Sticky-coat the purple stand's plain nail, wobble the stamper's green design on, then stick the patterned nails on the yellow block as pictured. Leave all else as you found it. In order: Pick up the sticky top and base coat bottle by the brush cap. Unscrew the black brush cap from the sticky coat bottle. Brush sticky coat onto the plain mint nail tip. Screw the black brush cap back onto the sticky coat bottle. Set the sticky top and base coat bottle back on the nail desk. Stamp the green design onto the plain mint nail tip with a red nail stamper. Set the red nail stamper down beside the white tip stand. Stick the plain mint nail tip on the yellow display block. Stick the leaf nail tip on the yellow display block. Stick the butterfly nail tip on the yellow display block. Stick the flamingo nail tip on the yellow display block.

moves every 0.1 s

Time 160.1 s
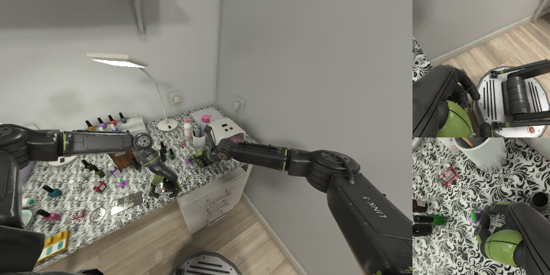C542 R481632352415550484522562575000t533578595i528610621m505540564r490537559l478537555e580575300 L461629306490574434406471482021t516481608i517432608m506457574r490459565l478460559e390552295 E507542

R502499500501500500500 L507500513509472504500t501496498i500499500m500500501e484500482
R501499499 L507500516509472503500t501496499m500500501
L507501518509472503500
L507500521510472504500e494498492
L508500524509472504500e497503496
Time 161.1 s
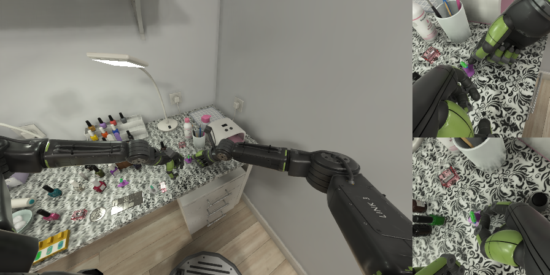C542 R481632352415550484522561576000t533578595i528610621m505540564r490537559l478537555e580575301 L471631334529592474471483406017t517476606i517431608m506456574r490459566l479460559e388555293 E507542

L513501558510471504500e531513530
L512503556509473504500e536515530
L509511541507480503500e531515523
L505519523505488502500
L501516509
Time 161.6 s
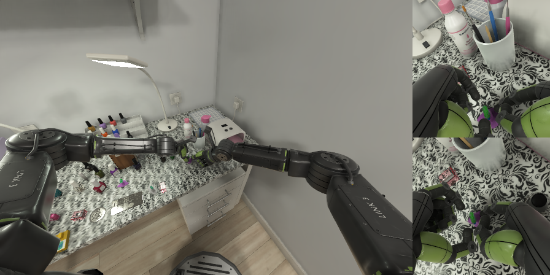C542 R480632352415550484522561576000t533578595i528610621m505540564r490537559l478537555e579576300 L477637362528596503517498401017t517476606i517431608m506456574r490459566l479460559e402563305 E507542

R500498499 L500504502501498501500
hold
hold
hold
L500499499500500500500
L500499499
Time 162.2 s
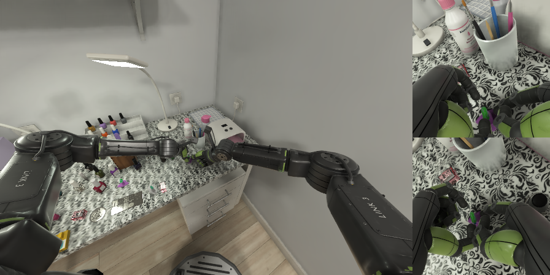C542 R481632352415550484522561576000t533578595i528610621m505540564r490537559l478537555e579576300 L477639363528596504518499402017t517476606i517431608m506456574r490459566l479460559e403564306 E507542

R502499498
L501499499
R502499499
hold
hold
R499502498500501500500 L501502499500501500500
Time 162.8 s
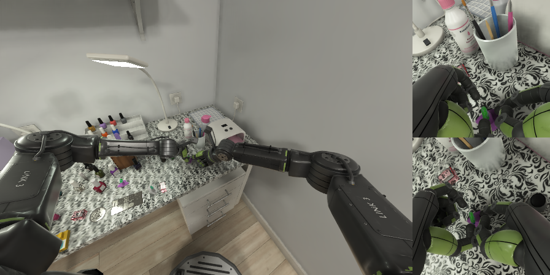C542 R481632352415550484522561576000t533578595i528610621m505540564r490537559l478537555e580576300 L477639363528596504518499402017t517476606i517431608m506456574r490459566l479460559e403564306 E507542

R498505496 L502505498501502500500
R498505497500501500500 L502505498
R500504498 L502504498
hold
Ri499500500
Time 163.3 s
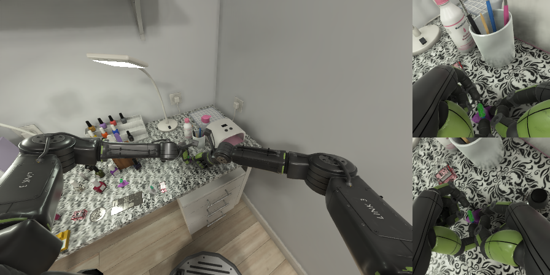C542 R480634351414550486523561576000t533578595i530608621m505540564r490537559l478537555e579577300 L477642363528596504516499401017t517476606i517431608m506456574r490459566l479460559e404566306 E507542

hold
Ri498501500 Lt500496500i500505500
R500501498i497502500
Ri497503500 Lt500496500i500505500
Lt500499500i500505500
Lt500503500i501505500
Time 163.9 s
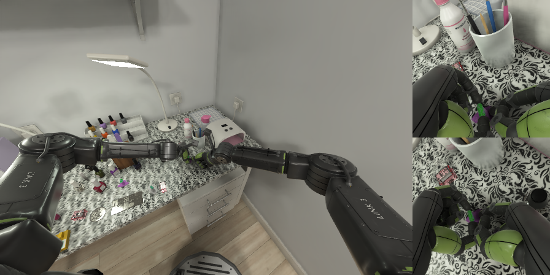C542 R480634352414550486523561576000t533578595i530608622m505540564r490537559l478537555e579577300 L477641363528596504516499401010t517472606i518437608m506457574r490459566l479460559e404566306 E507542

Ri497503499 L500499500i501505500
Lt500499500i500501499r500500499
Ri496504499 Lt500495499i500502498m500500497r500500497l500500498
Ri496504498
Ri496504498 Lt501496499i501504499m500500497r500500497l500500497
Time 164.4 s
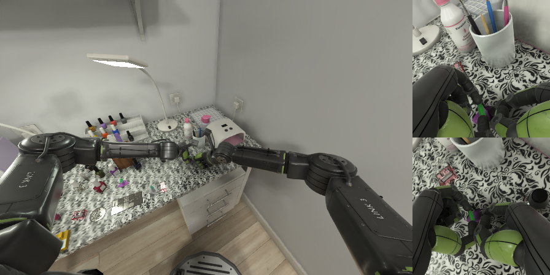C542 R480634352414550486523561576000t533578595i529609622m505540564r490537559l478537555e579577300 L477641363528596504516499401008t517471606i518439607m506457572r490459564l479460557e404566306 E507542

Ri496504498 Lm500500497r500500497
Ri496504498 L500498500i501505498m500500497r500500497l501500498
L501497500t500498499m500500497r500500497l500499498
L501495500m500500497r500500497l500499498
L501493499
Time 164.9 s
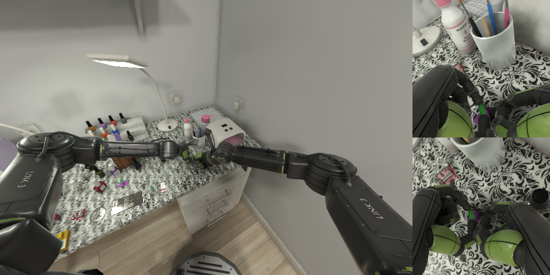C542 R480634352414550486523561576000t533578595i529609621m505540564r490537559l478537555e579578300 L477640363528596504516499401007t518470607i518440607m506456567r490460559l479459554e403565306 E507542

L500492499i500503499m500500497r500499498l500499498
L500494499
L501496499
Lm500499499r499499499
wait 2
Ri496503499
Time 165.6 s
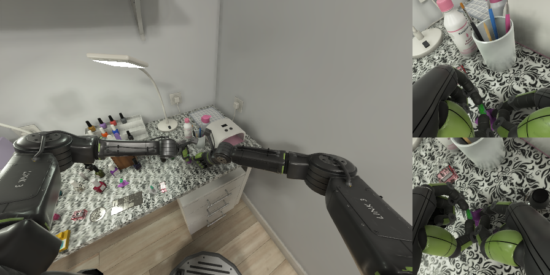C542 R480634352414550486523561576000t533578595i529609621m505540564r490537559l478537555e579578300 L477638363528596504517499401007t518470606i518439608m506455564r490458557l478459552e403564306 E507542

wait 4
L502499499
hold
Ri495503500
hold
Ri496504499
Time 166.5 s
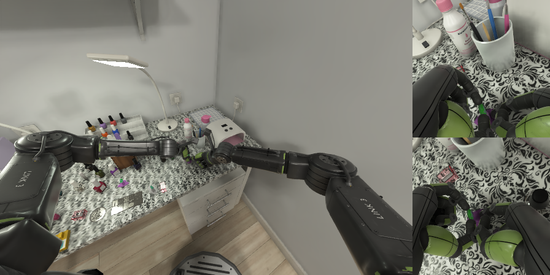C542 R480634352414550486523560576000t533578595i528609622m505540564r490537559l478537555e579577300 L478638363528596504517499401007t518470606i518439608m506455564r490458557l478459552e403564306 E507542

R502501498i496505498 L501496500
R505491499i496503499 L501480500e497486500
R507478500i496504498 L501462499
R506461499i500501499e509477503 L500448499t499499498
R503451499i503498500e507472504 L500446498
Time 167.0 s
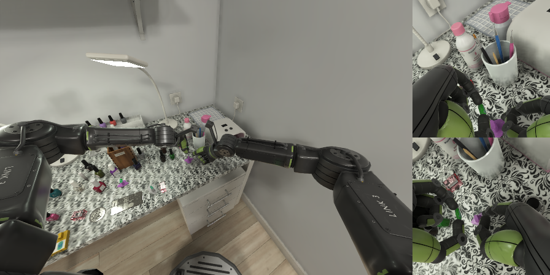C542 R482625351414550486523561575000t533578595i525613621m505540564r490537559l478537555e582572300 L477624363528596504517500401007t518470606i518439608m506455564r490458557l478459552e401556305 E507542

R501454499i504498501e505475503 L501464498t499497499i501505498
R501464499i503498501
R501480499 L501499500
hold
hold
hold
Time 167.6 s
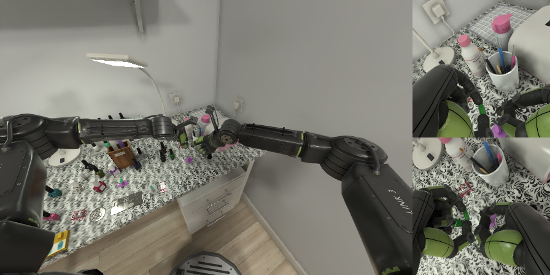C542 R482609351414550486523562575000t533578595i529610622m505540564r490537559l478537555e584563301 L478615363528596504517499401007t517469607i518439608m506455564r490458557l478459552e400552304 E507542

hold
B499501503
B497505512
B493512526
B489518539
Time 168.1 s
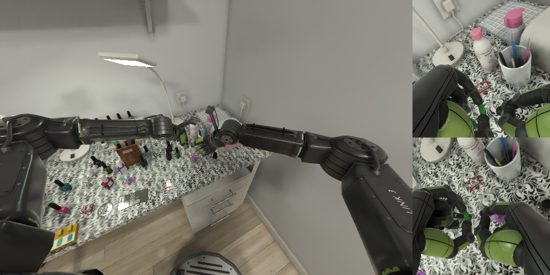C542 R482609351414549485523562575000t533578595i529610622m505540564r490537559l478537555e585563300 L477615363527596504517499401007t517469607i518439608m506455564r490458557l478459552e401552306 E507542

L496498498500500499500 B485522550
B483526559
B481529566
B479531571
B478532574
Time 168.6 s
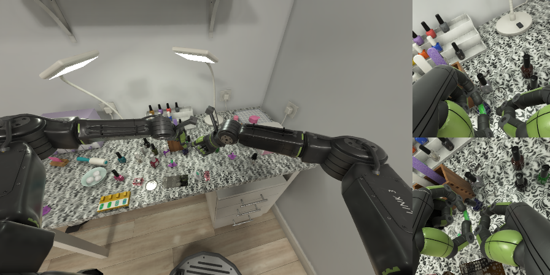C542 R482609351414550485523562575000t533578595i529610622m505540564r490537559l478537555e584563301 L477615363528596504517499401007t517469607i518439608m506455564r490458557l478459552e400551304 E507542

B478531573
B479530570
B481528565
B483525558
R502499500 B486521548
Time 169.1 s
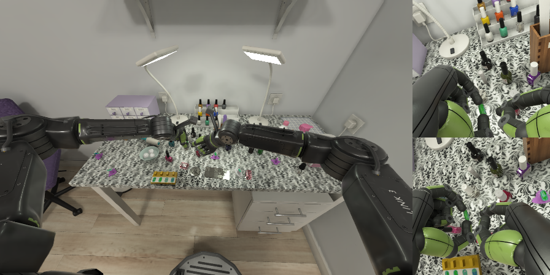C542 R483609351415550485523562575000t533578595i529610622m505540564r490537559l478537555e585563301 L478615363528596504517499401007t517469607i518439608m506455564r490458557l478459552e401552304 E507542

B490516537
B494510524
B497505511
hold
hold
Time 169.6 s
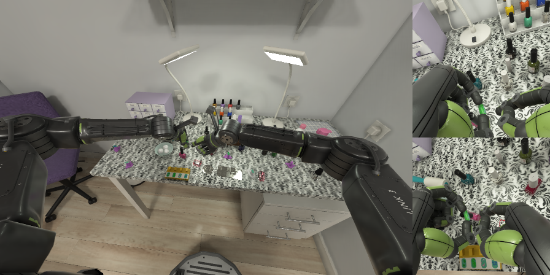C542 R483609352414550486523562575000t533578595i529610622m505540564r490537559l478537555e584564301 L478615364528596504517499401007t517469607i518439608m506455564r490458557l478459552e401552305 E507542

hold
hold
R494513483501492507500 L484512481500510506500
R489528469503485513500 L471527465500520512500
R486531468503486513500 L468536461500522513500
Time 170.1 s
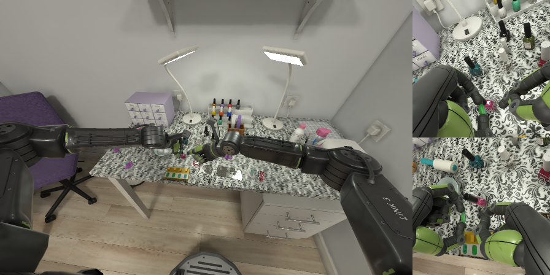C542 R479617343412540474505561579000t533578595i529610622m505540564r490537559l478537555e586571299 L469623354517599499498500400007t517469607i518439608m506455564r490458557l478459552e394553299 E507542

R484525474502489510500 L472538466500519511500e480508480
R482520483501494505500 L482537477500512507500e489509489
R483515490 L493531490500506503500
R490508495 L498519497
hold
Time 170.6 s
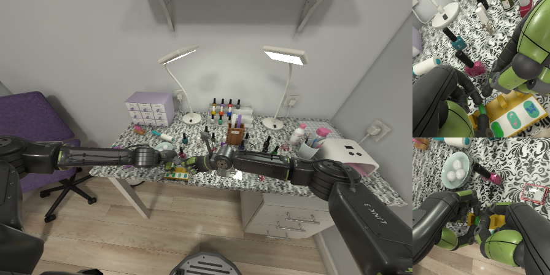C542 R471625336412535468495560580000t533578595i529610622m505540564r490537559l478537555e583581298 L462639345508600497482498402007t517469607i518439608m506455564r490458557l478459552e389558294 E507542

hold
hold
L501498499
hold
hold
R500500499500500501500 L501501499500498501500
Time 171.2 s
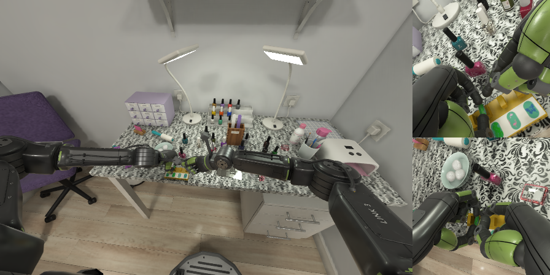C542 R471625337412535468495560580000t533578595i529610622m505540564r490537559l478537555e582581298 L462638345508600497482499402007t517469607i518439608m506455564r490458557l478459552e389558294 E507542

R499501498 L502503499501496501500
R495502497e494499502 L502503500
R492502496 L501502499500499500500
R491501496 L500502499
R492502496
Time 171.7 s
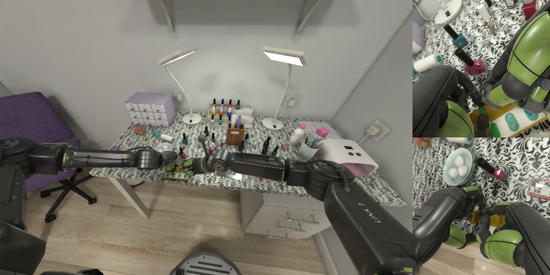C542 R467627335411534469495560580000t533578595i529609622m505540564r490537559l478537555e580582298 L462640346508600498486499401007t517469607i518439608m506455564r490458557l478459552e390560295 E507542

R495502497 L501502499
R499503499i500501499
R500503499
R501502499 Lt499499499i501504498
Ri499503499 Li500502500
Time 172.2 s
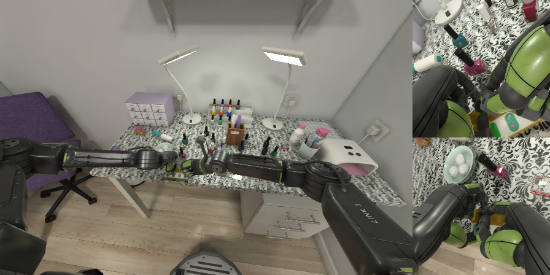C542 R466628335411534469495560580000t533578595i530607622m505540564r490537559l478537555e579583299 L462640346508600498486499401007t517469606i518439608m506455564r490458557l478459552e390560296 E507542

R501501499 Lt500501500i500499500
Lt500503500i500497500
Ri498504499 Lt500506502i500494500
Lt500509502i499490500m500501505r500501504l500501502
Ri498505498 Lt500507501i499493500m500500506l500502505
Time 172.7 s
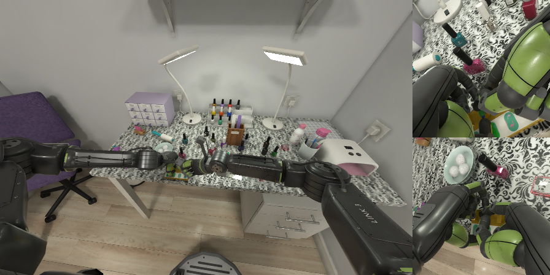C542 R466628335411534469494560580000t533578595i530608622m505540564r490537559l478537555e579583298 L462641346508600498486499401018t517477608i518431608m506456567r490459559l478459554e390560296 E507542

Ri498505498 Lt500501499i499497500m500500506
Ri498505498 Lm500500505r500500502l500500503
R502499499 L501496499i500501500m500501504r500500502l501500502
R503497500i497505498 L501493499r500500502
R507494501 L500489499r500500502
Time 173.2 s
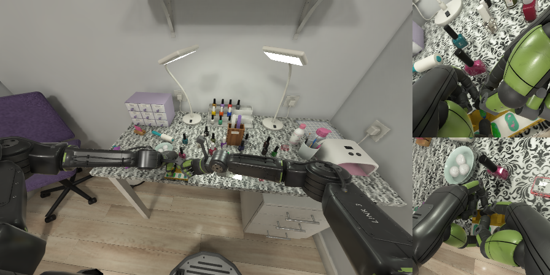C542 R467628335411534468495560580000t533578595i529612620m505540564r490537559l478537555e579583298 L463639346508600498486499401018t517476607i517430608m506457573r490459563l479460558e390560295 E507542

R513490503 L500486499m500500501r500500502l500500501
R518487505i500499501 L501486499r500500502
R520488506i502497502 L501487499
R513492503 L501492499r500501501
R505496500i501498501
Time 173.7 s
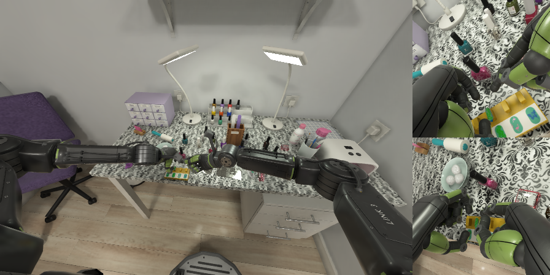C542 R474623338411534469495560580000t533578595i529611621m505540564r490537559l478537555e585580297 L462634346508600498486499401017t517476607i517430608m506457574r490459566l478460559e389557294 E507542

hold
Ri500499500
hold
hold
R522488506500499499500 L513478504500499500500t500501500i500499500
R544479514500498497500e514493497 L527458508e517480517
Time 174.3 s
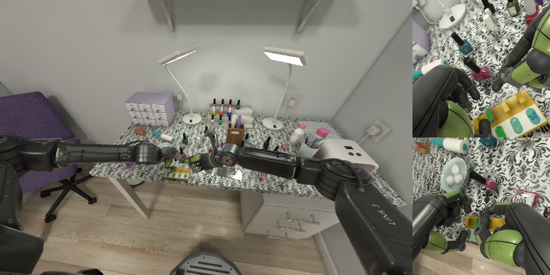C542 R478621339412535468495561579000t533578595i529610622m505540564r490537559l478537555e588579296 L464631346508600498486499401018t517476607i517430608m506457574r490460566l478460559e390556295 E507542

R556480517500498495500e530484489 L541456512500499501500e529477526
R560489516500498495500e529485488 L549465516500498501500e540482530
R560494518500497495500e525492487 L555477517500498500500e547490532
R559496518500497495500e520496487 L557486518500498500500e553495530
R559501517500497495500e516498488 L559496519500498500500e558500527
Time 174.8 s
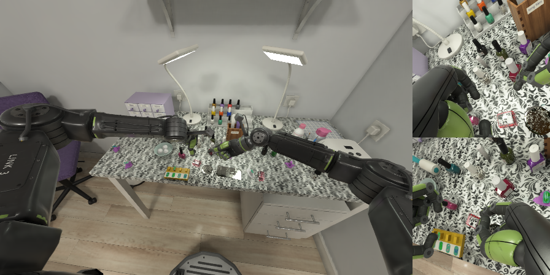C542 R510616349417543464497561579000t533578595i529610622m505540564r490537559l478537555e602573289 L490615356507600498490499401019t517477607i517429608m506457574r490460566l478460559e412547311 E507542

R558506517500497495500e512500490 L559502519501498499500e559505523
R555515516500497495500e506504494 L557511519501497499500e560512518
R549525514500498495500e500508497 L554520518e560519512
R529529508501499496500e497506500 L548531516501498500500e556525506
R509528502501499498500e493513501 L539540513501498499500e549530501
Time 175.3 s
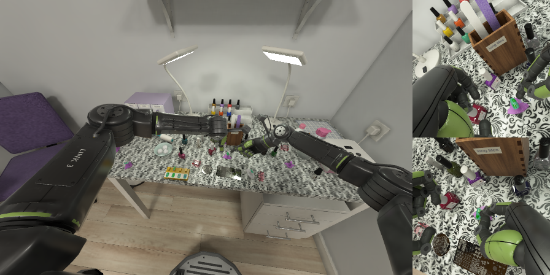C542 R536625357422549461499561579000t533578595i529610622m505540564r490537559l478537555e605575286 L518622366507600498493499400019t517477607i517429608m506457574r490460566l478460559e444555319 E507542

R499518499 L523541508e534529498
L509534503
L501519501501500500500
L499506500
hold
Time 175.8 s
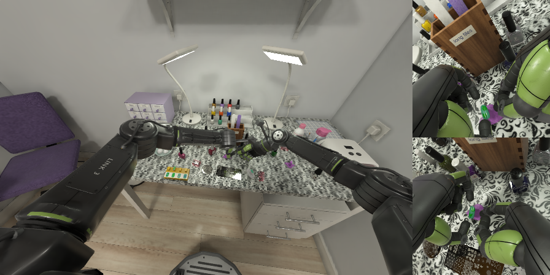C542 R537631357423550461499561579000t533578595i529610622m505540564r490537559l478537555e604578286 L528638369507600499495499400019t517477607i517429608m506457574r490460566l478460559e454564318 E507542

hold
hold
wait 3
R498499499 L498498499
hold
hold
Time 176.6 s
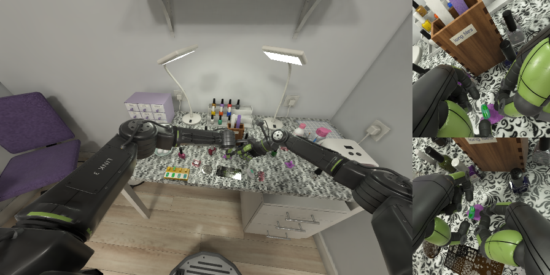C542 R536631357423550461499561579000t533578595i529610622m505540564r490537559l478537555e603578286 L527638369507600499495500400019t517477607i517429608m506457574r490460566l478460559e454564319 E507542

R499498499
hold
R499499499 L498499499
R497502499 L499502500
R496505498 L499506500
R497506498 L499506499
R499505498 L499504499
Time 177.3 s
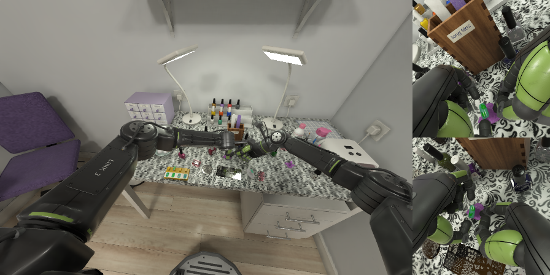C542 R536633356423550461499561579000t533578595i529610622m505540564r490537559l478537555e603579286 L527640369507600499495500400019t517477607i517429608m506457574r490460566l478460559e454565318 E507542

R499502499
hold
hold
Ri498502499 Lt500495500i500505500
hold
Ri498503499 Li500505500
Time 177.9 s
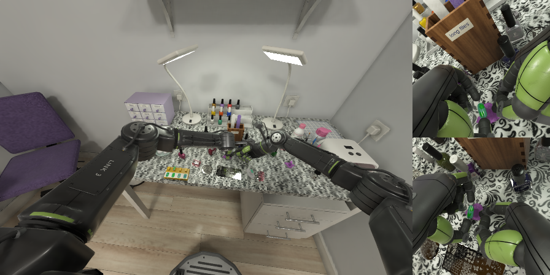C542 R536634357423550461499560580000t533578595i530608622m505540564r490537559l478537555e603579286 L527641369507600499495500400015t517475607i517432608m506457574r490460566l478460559e454566318 E507542

Li501505500
R499500498499500499500 Li501505500
Ri498503499 Lt501498500i501505500
Lt500501499i500501499
Ri497504499 Lt500498499i500502498m500500499r500500499l501500499
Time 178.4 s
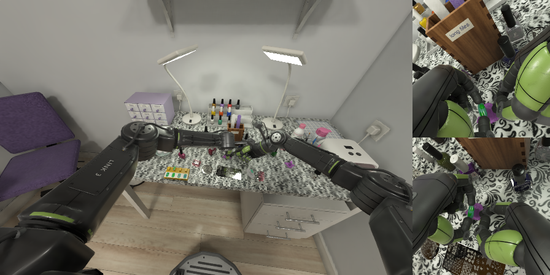C542 R536634357423550461499560580000t533578595i529609622m505540564r490537559l478537555e603579286 L527640369507600499495500400010t517472607i518438608m506457574r490460566l478460559e454566318 E507542

Li500503498m500500497r500500497l501500497
Ri497504498 Lt500497499i500504499
Ri497504498 L499498499t501497499i501505499m500500497r500500497
L499496499m500500497r500500497l500500498
L499494500t500497499m500500497l500500498
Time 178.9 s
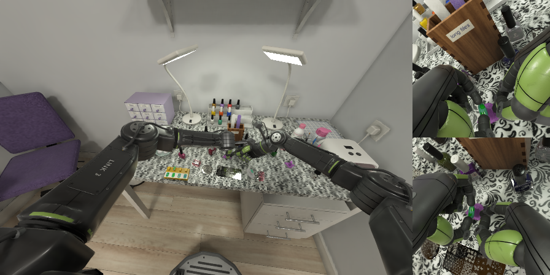C542 R536634357423550461499560580000t533578595i529609621m505540564r490537559l478537555e603579286 L527640369507600499495500400007t518470606i518439608m507457570r490460562l479460556e454566318 E507542

L499493500m500500497r500500497l500499498
L499493499
L499494499t499498498m500500497r500499498l500499498
Ri498504498
hold
